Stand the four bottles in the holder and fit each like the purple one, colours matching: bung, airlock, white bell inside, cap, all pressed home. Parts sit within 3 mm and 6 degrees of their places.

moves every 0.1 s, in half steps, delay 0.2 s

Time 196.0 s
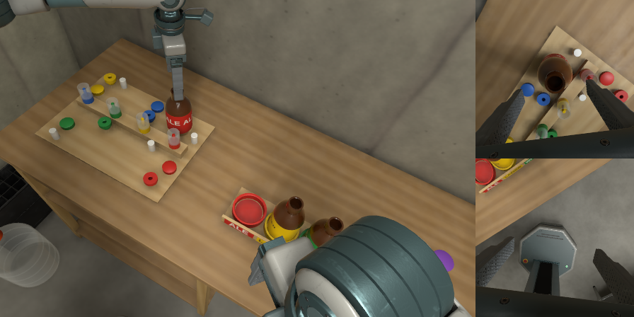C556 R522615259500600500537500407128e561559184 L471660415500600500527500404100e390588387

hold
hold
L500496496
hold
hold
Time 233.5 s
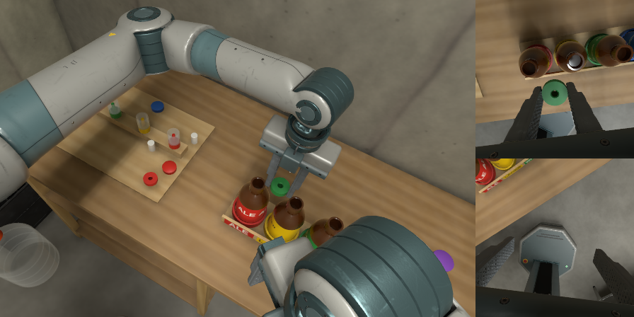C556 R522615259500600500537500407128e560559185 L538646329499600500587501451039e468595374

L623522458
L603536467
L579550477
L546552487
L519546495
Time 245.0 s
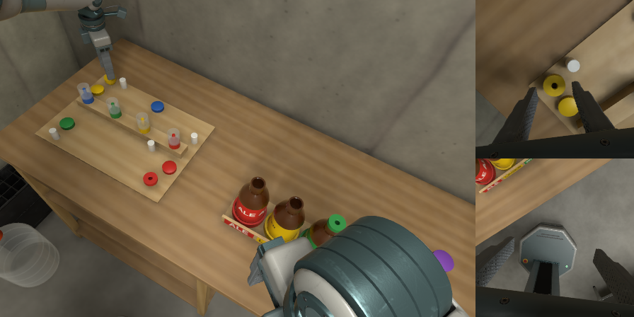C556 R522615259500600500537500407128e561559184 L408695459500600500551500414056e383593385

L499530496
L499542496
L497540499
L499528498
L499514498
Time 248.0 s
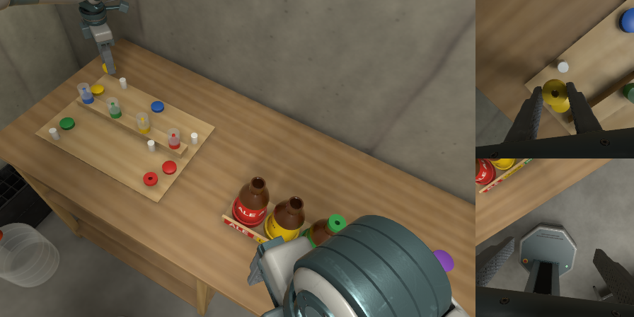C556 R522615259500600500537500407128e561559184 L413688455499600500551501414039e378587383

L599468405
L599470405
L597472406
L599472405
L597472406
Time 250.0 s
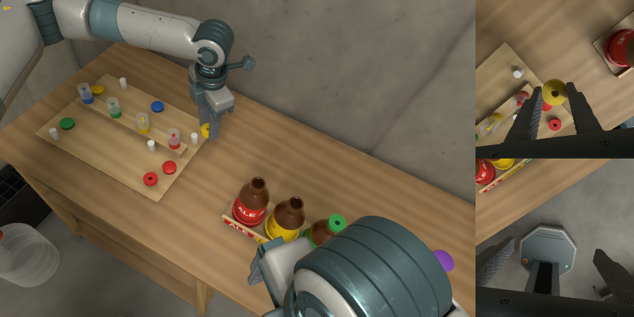C556 R522615259500600500537500407128e561559184 L498664376500600500551500414039e414596389

L599474405e624508477
L599476405e627510469
L599478405e627506463
L599482405e625502457
L598484403
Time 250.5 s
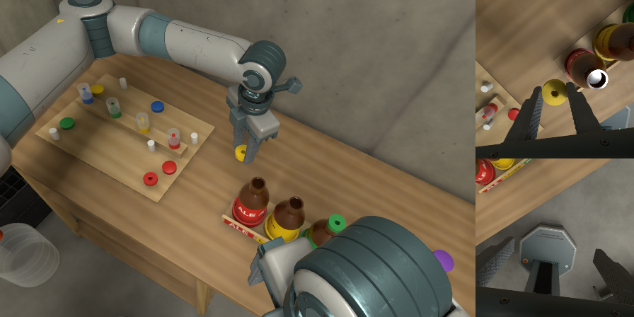C556 R522615259500600500537500407128e561558184 L520659357500600500551500414039e440599385

L597488406
L587492414
L573498427
L552506446
L533512464
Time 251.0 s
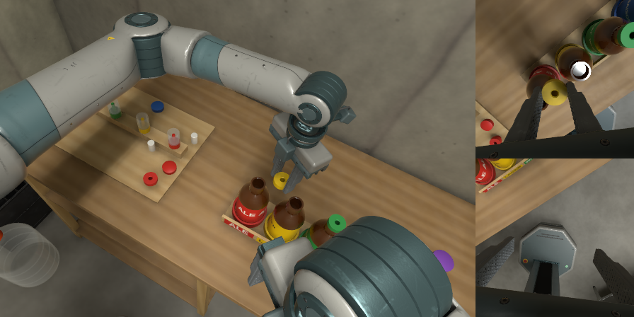C556 R522615259500600500537500407128e560559185 L541656337499600500551500414039e465599375

L516510481
hold
L500500496
hold
hold
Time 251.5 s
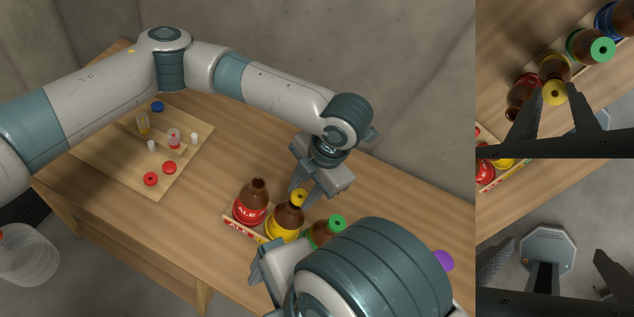C556 R522615259500600500537500407128e560559185 L549658330500600500551500414039e474600369

hold
hold
L500500500
L500504500
L500508500
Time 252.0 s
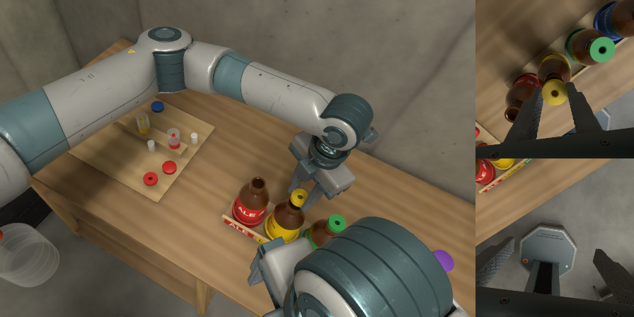C556 R522615259500600500537500407128e560559185 L549658330500600500551500414039e474601369

L499510498
L499510498
L497512497
L497512497
L497512497
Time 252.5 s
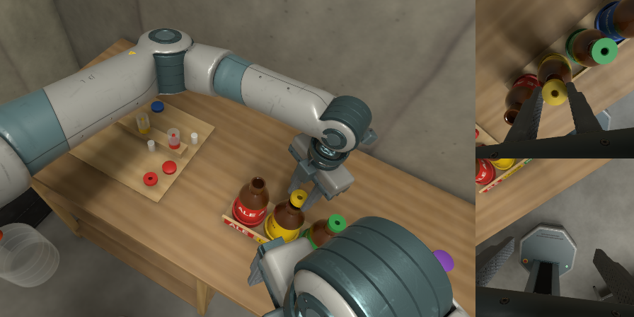C556 R522615259500600500537500407128e560559185 L549660330500600500551500414039e474602369

L499512498
L499512498
L499512498
L499512498
L499512496
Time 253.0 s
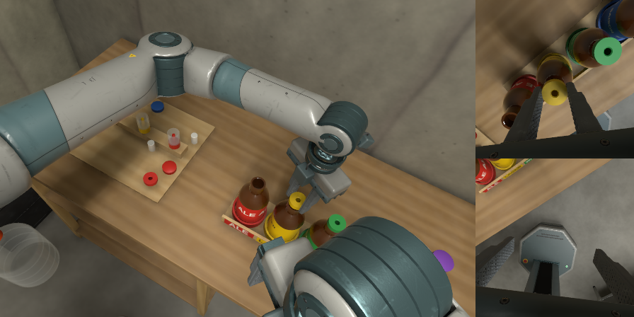C556 R522615259500600500537500407128e560559185 L549663330500600500551500414039e473603369

L499512496
L499516496
L497520497
L497524497
L497530497
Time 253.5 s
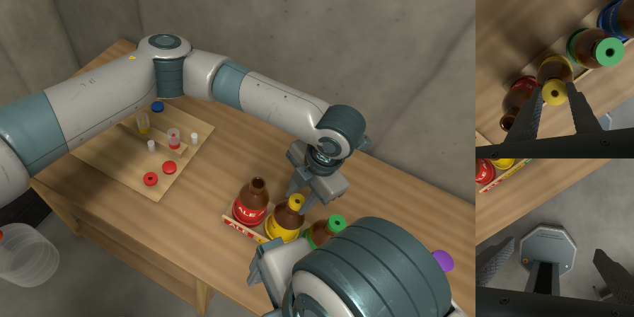C556 R522615259500600500537500407128e560559185 L549665330500600500551500414039e473604369

L497534499
L499538498
L499542498
L500500500500500500500
L499500498
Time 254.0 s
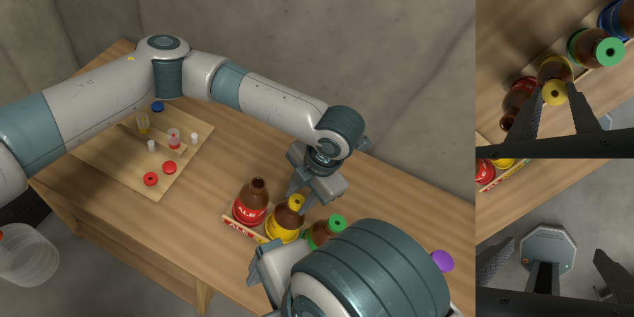C556 R522615259500600500537500407128e561559185 L549665330501600500551500414039e474605369

hold
hold
L497500497
hold
L497498497500500500500
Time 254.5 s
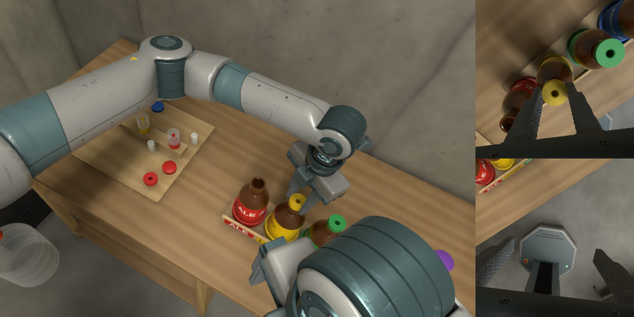C556 R523615259500600500537500407128e560559185 L549665330500600500551500414038e474605369

R499500498 L499496496
L499492496
hold
hold
hold
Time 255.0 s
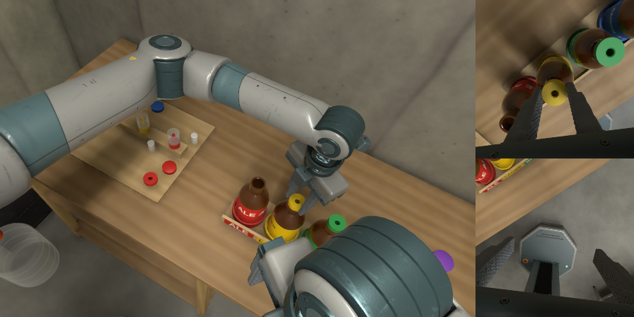C556 R522615259500600500537500407128e560559185 L549665330501600500551500414038e473605369

L497494497
L497496497500500500518
hold
hold
hold
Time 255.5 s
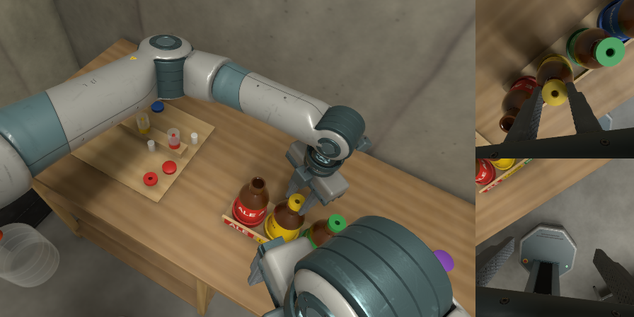C556 R522615259500600500537500407128e560558185 L549665330501600500551500414051e473605369

L499502498
hold
hold
hold
hold
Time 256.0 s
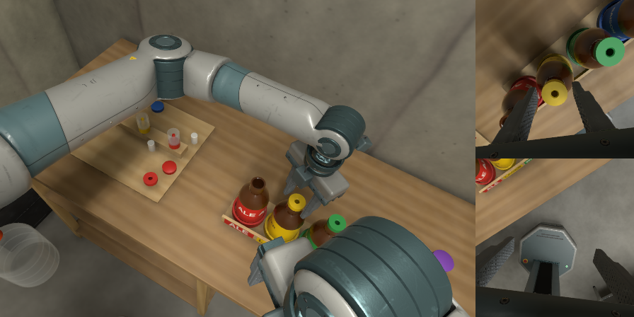C556 R522615259500600500537500407128e560559185 L549665330500600500551500414056e473605369

hold
hold
L497498499
hold
hold
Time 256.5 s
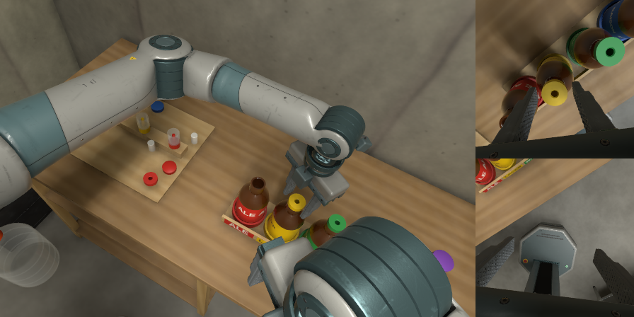C556 R522615259500600500537500407128e560559185 L549665330500600500551500414056e473605369

L495474498
L489452500
L463434510
L433434521
L401454533
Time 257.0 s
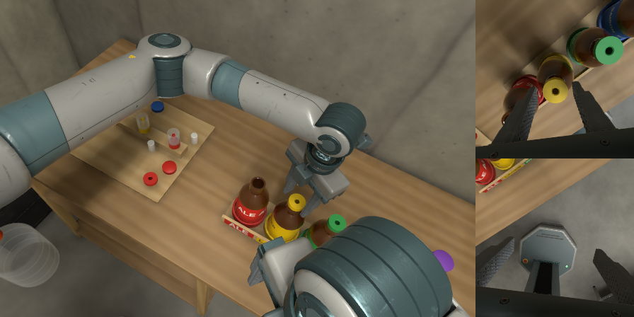C556 R522615259500600500537500407128e560559185 L548662330500600500551500414056e473603369

L384480539
L377500542
L374512541e387498547
L378522540e383498542
L380532539e379496537
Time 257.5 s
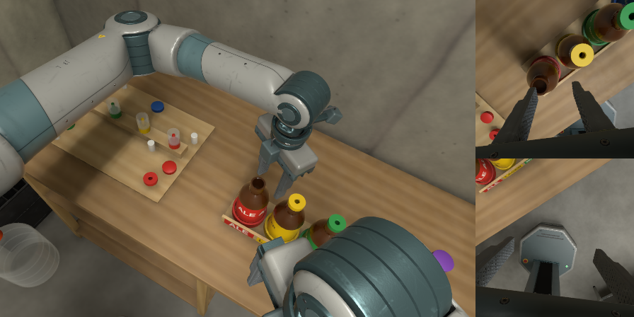C556 R522615259500600500537500407128e560559185 L529654337501600500551500414056e456600379

L383544536e382506528
L386550537e380504522
L388556536
L389560535
L393564534
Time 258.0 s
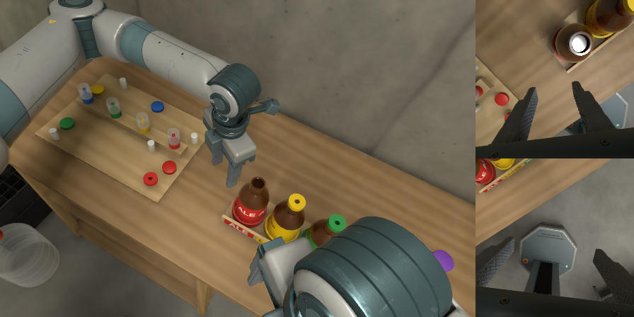C556 R522615259500600500537500407128e561559184 L504662346501600500551500414056e429600387

L393566534
L395568533
L396568535
L395568533
L398568534
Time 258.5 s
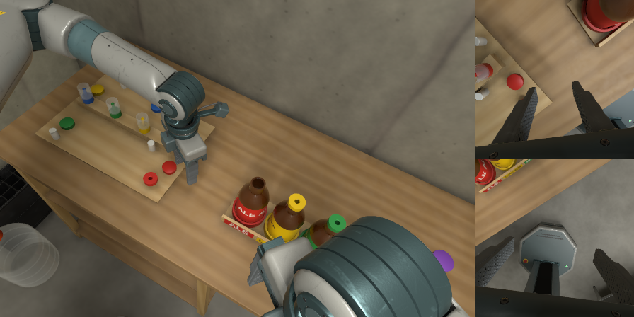C556 R522615259500600500537500407128e561559184 L481676354501600500551500414056e403598388

L411562530
L426556524
L446546516
L465536509
hold
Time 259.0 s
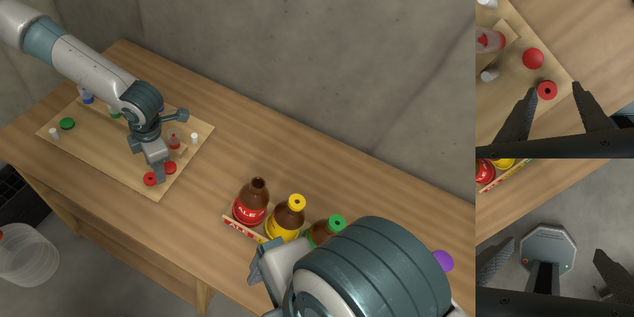C556 R522615259500600500537500407128e561559184 L461690361501600500551500414056e385592385

L494508500
hold
hold
L499498496
hold
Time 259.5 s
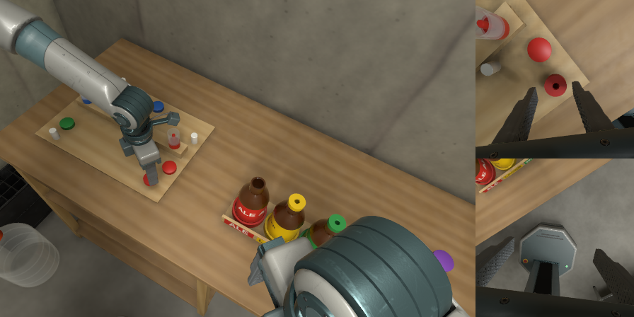C556 R522615259500600500537500407128e561559184 L456695363500600500551500414056e383591384

L499506496
L499522496
L499534498
L499540498
L499534498
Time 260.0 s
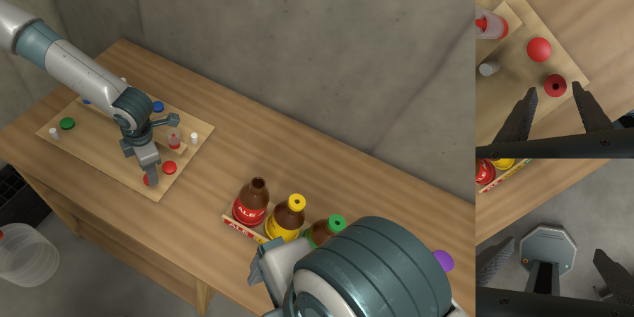C556 R522615259500600500537500407128e561559184 L456697362500600500551500414056e383592385

L499522496
L500510496500500500500
hold
L499498498
hold
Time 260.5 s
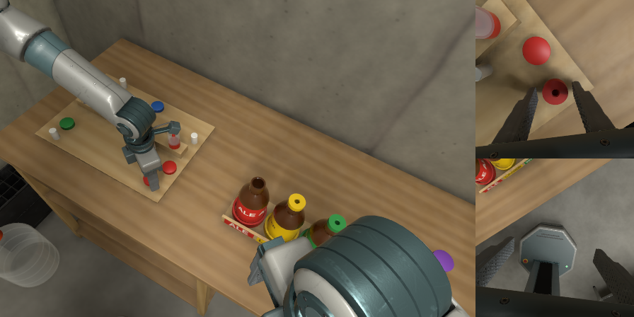C556 R522615259500600500537500407128e561559184 L456704362500600500551500414056e385595385

L497496499500500500460
L499498498500500500460
L499498498500500500462
hold
L499490498
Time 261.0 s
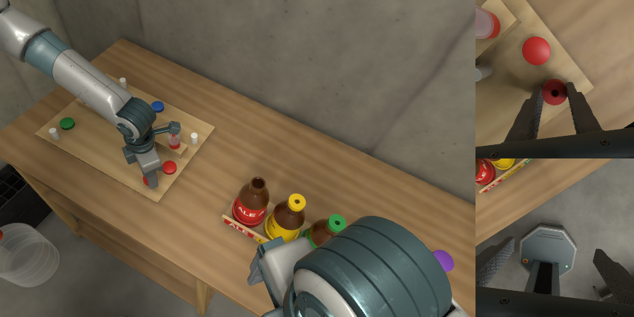C556 R522615259500600500537500407128e561559184 L456704362500600500551500414038e385595385

L499474498
L499456498
L499442496
L499440496
L499446496
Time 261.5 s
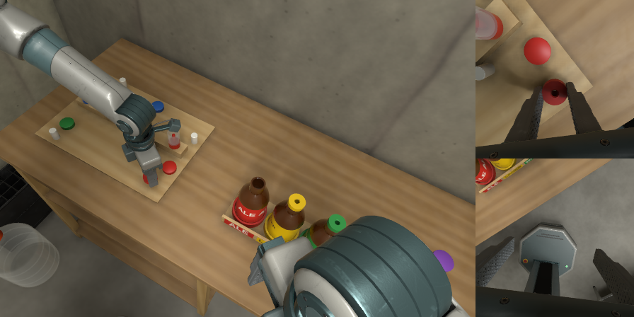C556 R522615259500600500537500407128e561559184 L456700362500600500551500414038e384593385

L499462496
hold
hold
hold
hold
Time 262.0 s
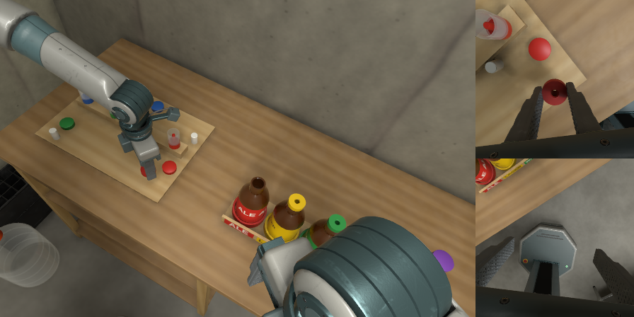C556 R522615259500600500537500407128e561559184 L456691362500600500551500414038e381589384

L512480493
L532464488
L563446480
L588440473
L603438467e597536519
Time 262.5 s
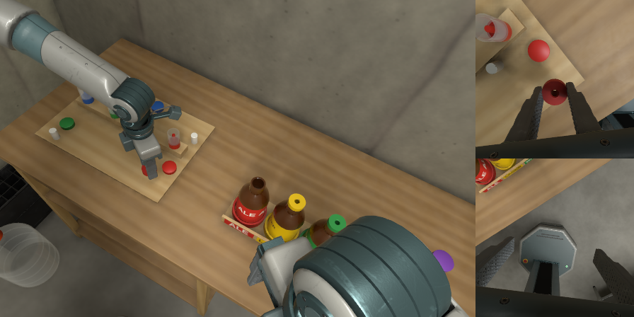C556 R522615259500600500537500407128e561559184 L458688362500600500551500414038e382590384

L609438465e611536516
L609438467
L609438465
L609440465
L611440465
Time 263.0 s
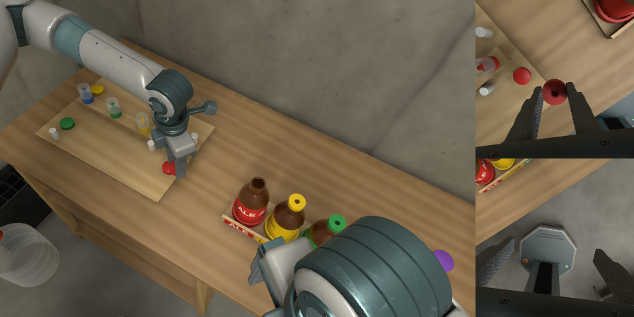C556 R522615259500600500537500407128e561559184 L479676356500600500551500414038e401597388

L612442464
L612442464
L612444464
L611448465
L601460466e613494470
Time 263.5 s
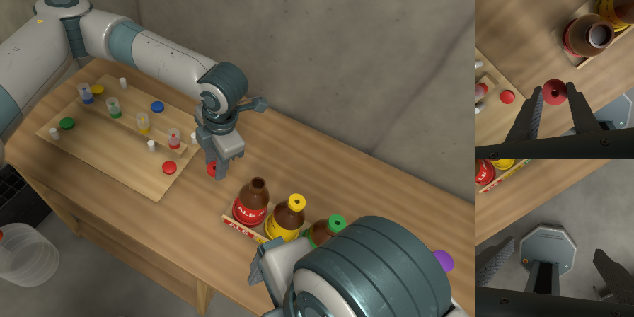C556 R522615259500600500537500407128e561559184 L504664349500600500551500414038e428601387

L587474471e594494471
L562494479e566500477
L539508485e539504485
L518512491e519506493
Le507502497
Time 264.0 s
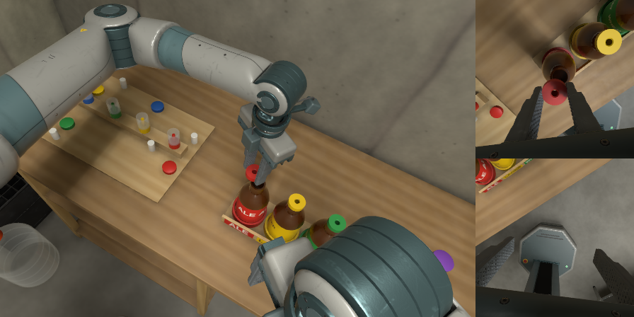C556 R522615259500600500537500407128e560558185 L524656343499600500551500414038e450600382

hold
hold
hold
hold
L499500498
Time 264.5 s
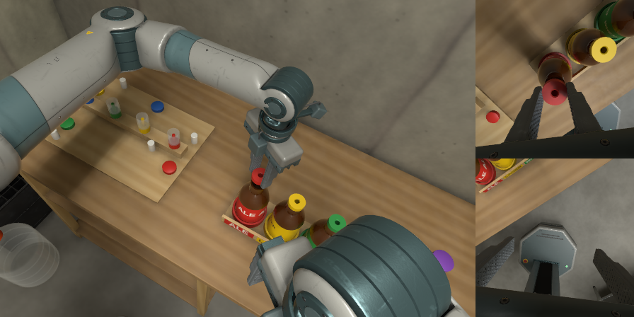C556 R522615259500600500537500407128e560559185 L527658342500600500551500414038e452601381

L500504500
L499508498
L499510498
L499512496
L499512496
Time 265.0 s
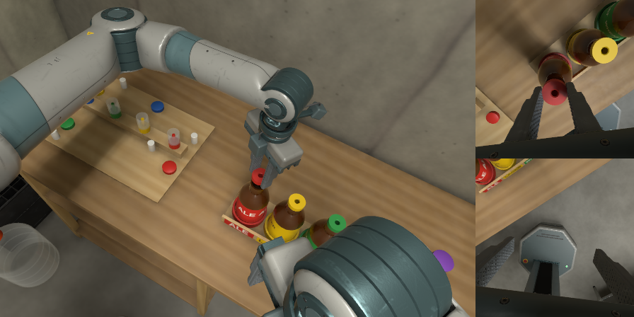C556 R522615259500600500537500407128e560559185 L527659342500600500551500414038e452601381

L499512496
L499510498
L499510498
L499512498
L499512498
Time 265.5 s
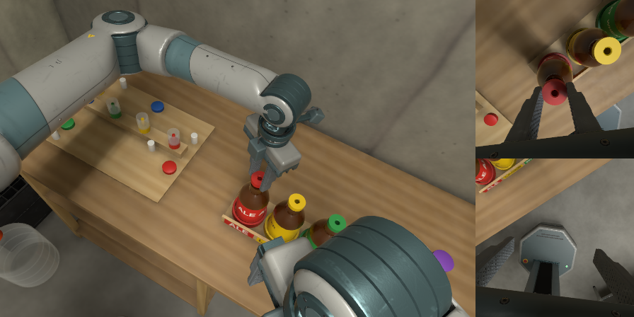C556 R522615259500600500537500407128e560559185 L527662342500600500551500414038e451602381

L499514498
L499512498
L499512498
L497516499
L497520499
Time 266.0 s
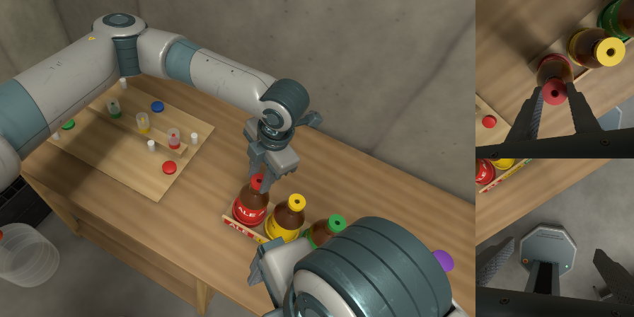C556 R522615259500600500537500407128e560559185 L527665342500600500551500414038e451604381

L497526499
L499530498
L499534498
L497538499
L501500502
